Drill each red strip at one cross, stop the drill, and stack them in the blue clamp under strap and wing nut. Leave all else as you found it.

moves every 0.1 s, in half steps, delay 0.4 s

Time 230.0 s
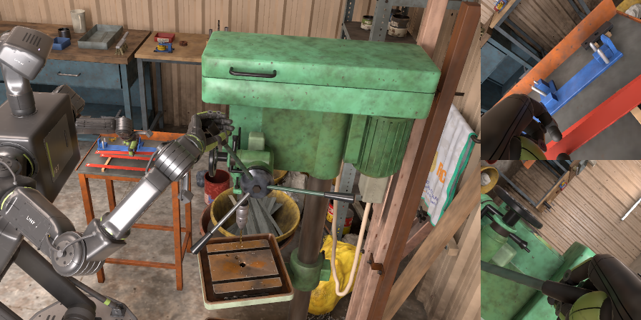C532 R498633491584501555445514583000t516556619i525558625m505540621r489544619l473550609e421676424 L392770676491600501494501400007t517469607i518438608m507455563r490457556l478458551e320711632

hold
hold
hold
Rm500499499
hold
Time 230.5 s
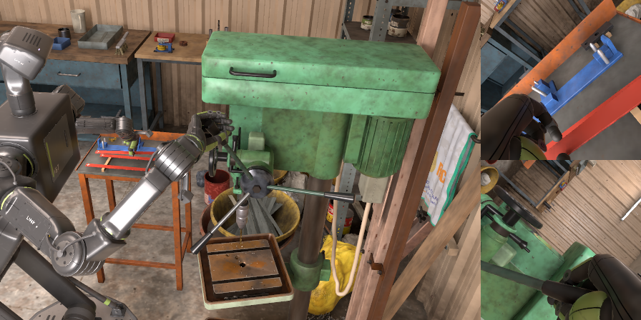C532 R498633491583501555445514583000t516556619i525558625m505539620r489544618l473550609e421676424 L392770676491600501494501400007t517469607i518438608m507455563r490457556l478458551e320711632

Lt499496498
hold
hold
hold
L498510494500494496500
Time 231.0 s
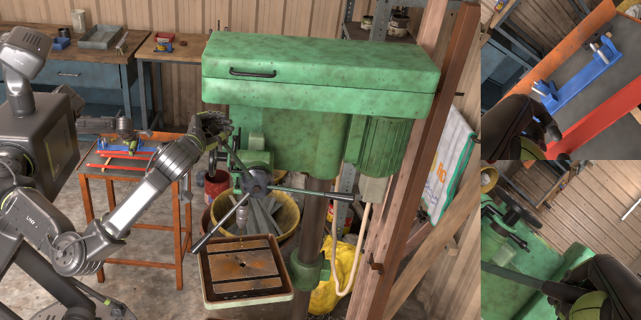C532 R498633491583501555445514583000t516556619i525558625m505539620r489544619l473550609e421676424 L392770676491600501494501400007t517469607i518438608m507455563r490457556l478458551e320711632

L497526493502490489500
L497530493501490487500
L497528493500492489500
Rm500497498r500500501 L498524494
L500522496501498497500
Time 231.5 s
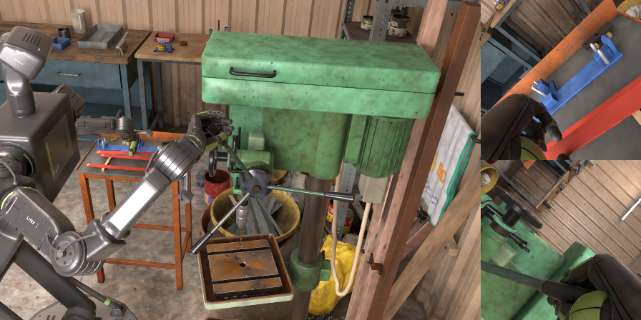C532 R498633491583501555445514583000t517556619i525558625m505539620r489544619l473550609e421676424 L392771676492600501496501400007t517469607i518438608m507455563r490457556l478458551e320712631

L501520497e506506500
Rm500499499r500497498 L500520496e505504502
L499518496
L500518496t500496498i501505498
L500512496t500499499i500502499
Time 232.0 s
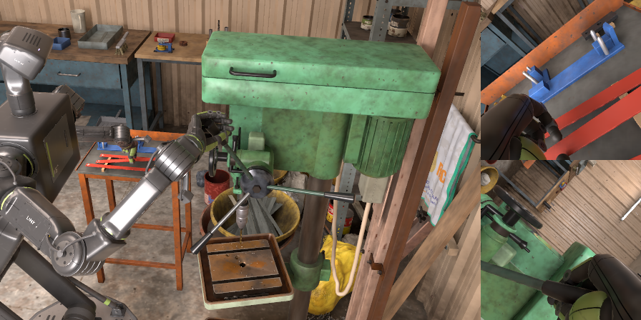C532 R498633491583501555445514583000t516556619i525558625m505539620r488545620l473550609e421676424 L392780675500600501502501400007t517469607i518439608m507455563r490457556l478458551e320716626

R503504484t503520487i495480491m500500501r500501501 Lt501501501i500499500
Lt501504502i500497500
Lt501505502
Rt504519488m500498499r501497499
Lt501504501i500498500
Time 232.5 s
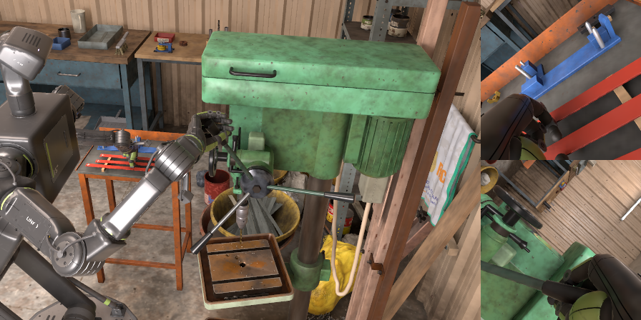C532 R498633491584501555445514583000t516556619i525558625m505539619r488544619l473550609e421676425 L392784675501600502502502400007t516469606i518438608m507455563r490457556l478458551e321718625

Lt501504501i499498500
L497504493t501505502
L497486493
L498464490503502501500t501507502i499498500m500501503r500501502l500501501
L497450475503506501500t501502500i500498500m500501507r500500504l501502505
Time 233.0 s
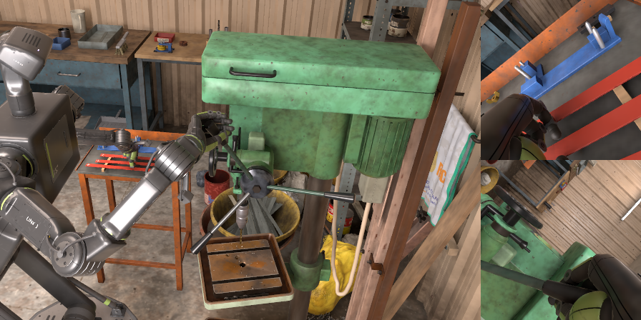C532 R498633491584501555445514583000t516556618i524558625m505540620r488545620l473550609e421676425 L392784676501600501502501400011t516471606i518435608m507455563r490457556l478458551e321718626

L493450458498510501500t501499499i500499500m500502507r500501504l500501503
L491464452498512501500t500497499m500500506r500503504l501502503e471474496
L492476456498512501500m500500504r500502504l501502503
Ri496481492m500497498 L497488474m500500503r500501505
L500494489500502500500l500500502
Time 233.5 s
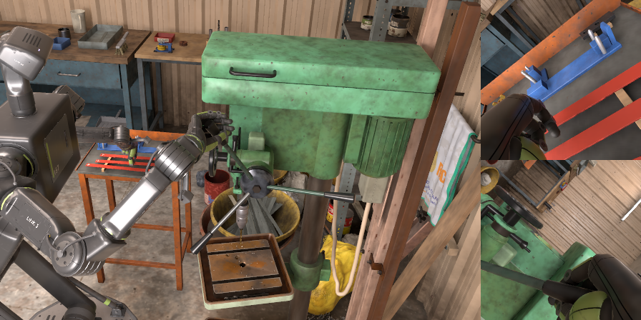C532 R498633491584502555445514583000t516556618i524558625m505540620r488545620l473550609e421676425 L391778673500600501500501400018t517477607i517432608m507456566r490458558l478459553e319716625

Ll500500501
Ll500500501
Ll500500501
hold
Ll500499501
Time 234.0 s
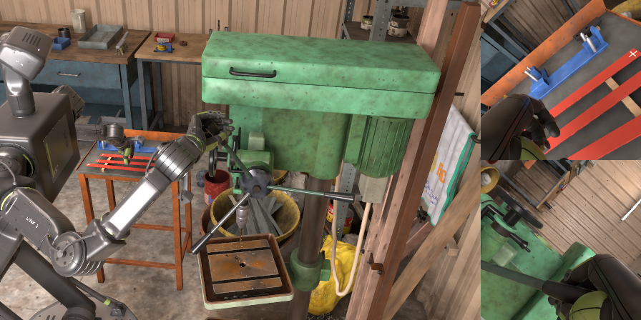C532 R498633491584501555446514583000t516556618i524558625m505539620r488545620l473550609e421676425 L390773665500600500493500400015t517474606i517432608m507457573r490460565l479462558e314712624

hold
hold
Lm500500501
hold
Rt504518489r500497498
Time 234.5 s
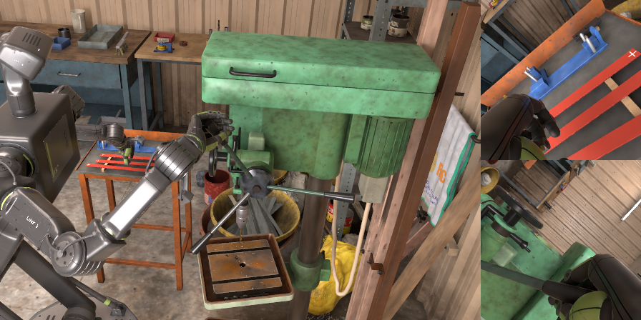C532 R498633491584502555445514583000t516556618i524558625m505539620r488545620l473550609e421676425 L390773665500600500493500400015t517474606i517432608m507457574r490460566l479461559e314712624

hold
hold
Ri496482493r501499500
hold
hold
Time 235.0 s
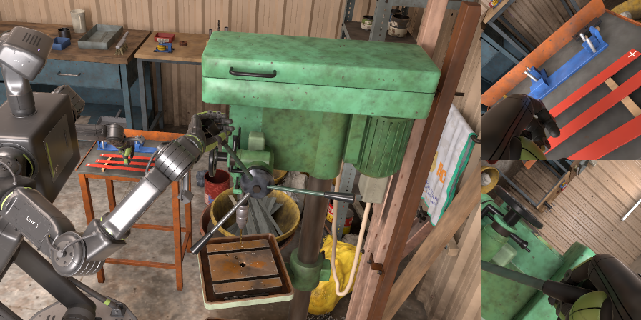C532 R498633491584502555445514583000t516556619i524558625m505539620r488545619l473550609e421676425 L390773665500600500493500400015t517474606i517432608m507457574r490460566l479461560e314712624

Ri498480492
Rr500498499
hold
Ri495482492
Ri495482493
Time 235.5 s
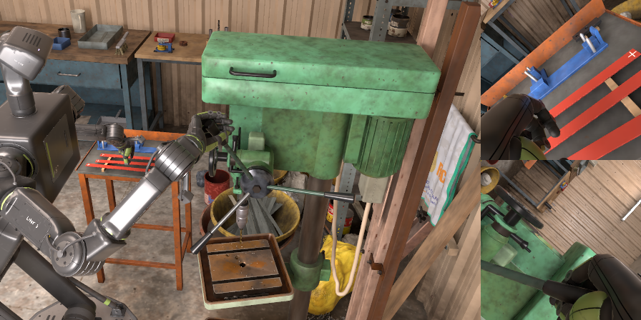C532 R498633491584502555446514583000t515556618i522559626m505539620r489545619l473550609e421676425 L390773665500600500493500400015t517474606i517432608m507457574r490460566l479461560e314712624

hold
hold
hold
hold
hold
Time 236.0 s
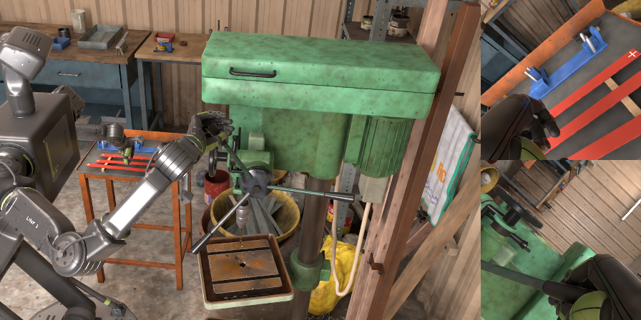C532 R498633491584501555446514583000t516556618i523558625m505539620r488545619l473550609e421676425 L390773665500600500493500400015t517474606i517432608m507457574r490460566l479461560e314712624

hold
hold
hold
hold
L486514497500502500500
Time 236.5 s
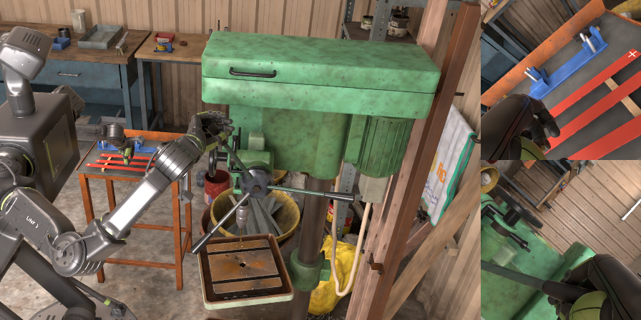C532 R498633491584501555446514583000t516556618i524558625m505539620r488545619l473550609e421676425 L390773665500600500493500400015t517474606i517432608m507457574r490460566l479461560e314712624

L471530496500504500500
L466534496
L473530495500502500500
L482524496500502500500
Rt504517490m500497498r501497499 L490520497
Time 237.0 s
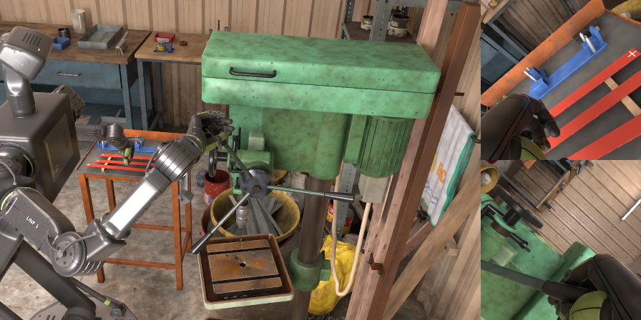C532 R498633491584501555446514583000t516556618i524558625m505539620r488545619l473550609e421676425 L388776665500600500492500400015t517474606i517432608m507457574r490460566l479461560e311711622

L497518497
L501516497
L500512496
Lt501495500i500503501e503500507
Li500503502
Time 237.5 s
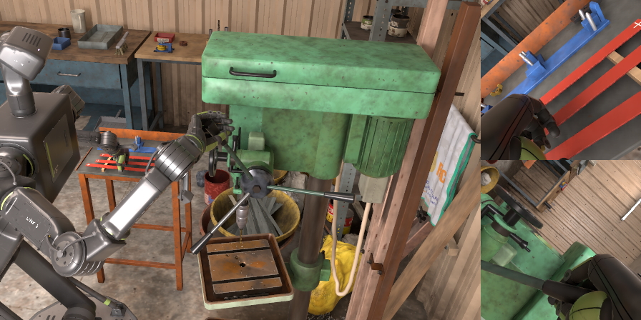C532 R498633491584501555446514583000t516556619i524558625m505539620r489544619l473550609e421676425 L382784665500600499490499401015t517474606i517432608m507457574r490460566l479461560e310712619

Lt500501500
Lt500503500i500503502
Li500503501
Li500504501
hold
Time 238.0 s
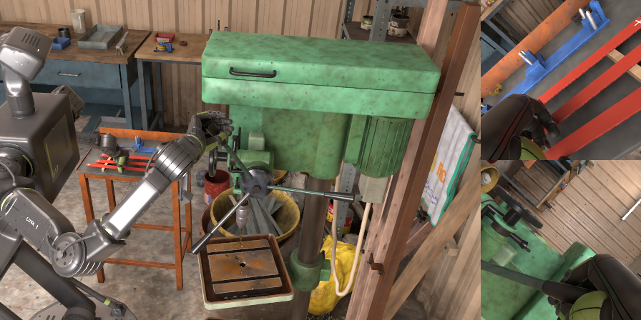C532 R498633491584501555446514583000t516556619i524558625m505539620r489544619l473550609e421676425 L382784666501600501490501400010t517471606i518435606m507457574r490460566l479461560e310712619

hold
Li501504501
Li500499500
Lt500497499i500502499m500500499l500500499
Lt501494498i501504498m500500497r500500497l500500497
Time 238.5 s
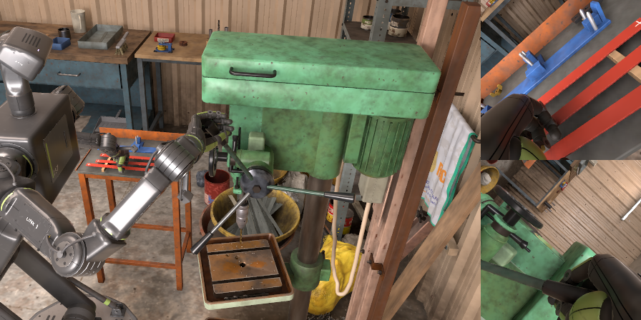C532 R498633491584501555446514583000t516556619i524558625m505539620r489544619l473550609e421676425 L382784666501600502490502401012t517474606i518437607m507457574r490460566l479461560e310712619

Lt500493498i501506499l501500497
Lt500496499i501506499m500500497r500500497
Lt500497499m500500497r500500497l501499498
Li501506499m500500497l501500498
Lm500500497r500500497l500500498
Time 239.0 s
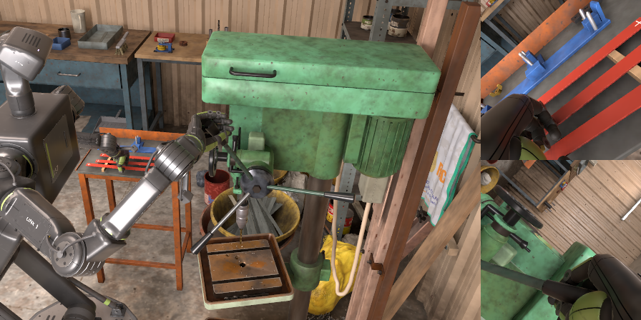C532 R498633491584501555446514583000t516556619i524558625m505539620r489544619l473550609e421676425 L382784666501600502490502401009t517471606i518437606m507457573r490460565l478461558e310712619

Lt500497499i501507499m500500497r500500497l500500498
Lm500500497l500500498
L498504490m500500497r499499498l500499498
L498498490t500496499m500500497l500499498
L499492492
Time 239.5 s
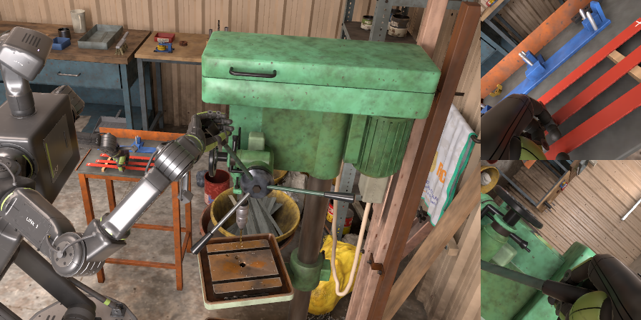C532 R498633491584501555446514583000t516556619i524558625m505539620r489544619l473550609e421676425 L382784666501600501490501400007t518468605i518437606m507457568r491460560l479460555e310712619

L500482494i501507497m500499498r500499499l500499499
L503466497t500494497i501508497e496498495
L503454497e494504485
Ri496483493r500497498 L500452496m500499500r500499499e496510478
L499460496e499512479
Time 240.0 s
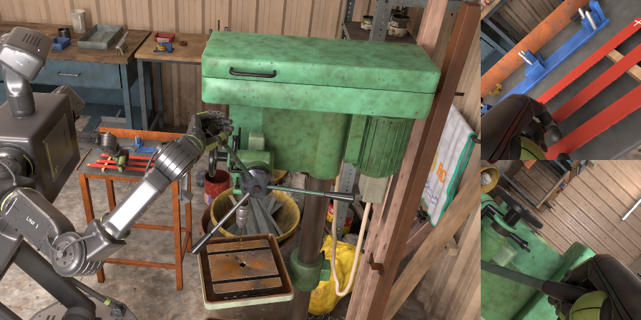C532 R498633491584501555446514583000t516556619i524558625m505539620r489544619l473550609e421676425 L382784665500600500490500400007t518469607i518438608m507456564r490459557l479459552e309712619

L501476497e502508489
hold
Rr500499500
hold
hold
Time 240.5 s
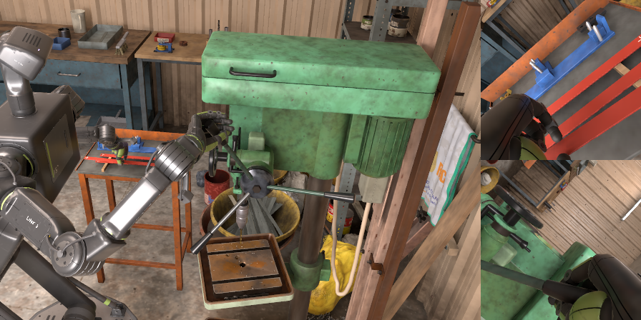C532 R498633491584501555446514583000t516556619i524558625m505539620r488543618l473550609e421676425 L382774665500600499490499401007t518469607i518439608m507455563r490458556l478458551e308713615

hold
Rr501498499
Rt505516490
hold
hold
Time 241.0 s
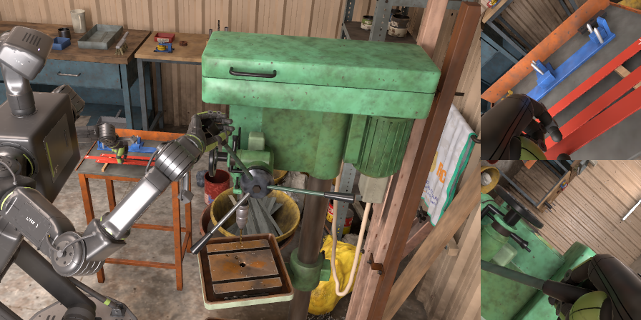C532 R498633491584501555446514583000t516556619i524558625m505539620r488544619l473550609e421676424 L382773665500600499490499400007t518469607i518439608m507455563r490458556l478458551e308713614

Rt505516491
L499488496502500499500
L500470496508500499500
L505448492515502499500e498512477
L519432482519508499500e500518472
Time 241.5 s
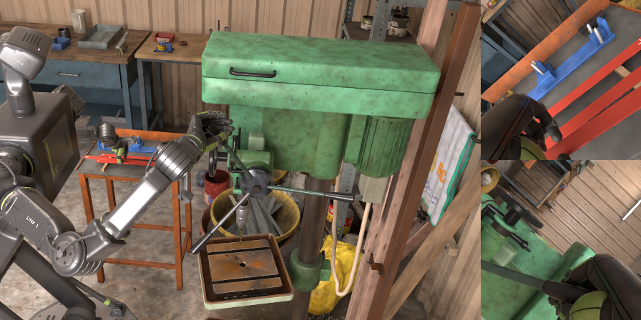C532 R498633491584501555446514583000t516556618i524558625m505539620r489544619l473550609e421676424 L382773665500600499490499400007t518469607i518439608m507455563r490458556l478458551e308713614

L541434467518516497500e505512492
L571460450512528498500e519512516
L596486436506538498500e535520532
L609498431502542499500e547524540
L612500428502544499500e557524545
